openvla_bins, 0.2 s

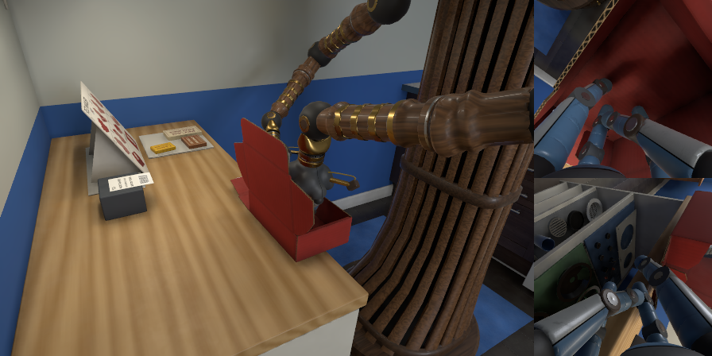R 27 18 1138, 3 84 -53, -55 -43 -72, 0, tips 0 27 160, 32 5 190, -1 35 190, -32 4 190. L 84 104 865, -9 80 60, 44 57 -69, 0, tips 0 -27 160, 30 -5 189, -1 -37 191, -36 -3 187. Base. Camera 1382, 1 -89 -46

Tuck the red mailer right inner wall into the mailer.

128 114 118 127 111 131 0 128 128 128 128 128 128 128 128 128 128 128 128 128 128 128 128 128 128 0 128 129 128 128 128 128 128 128 128 128 128 128 128 128 128
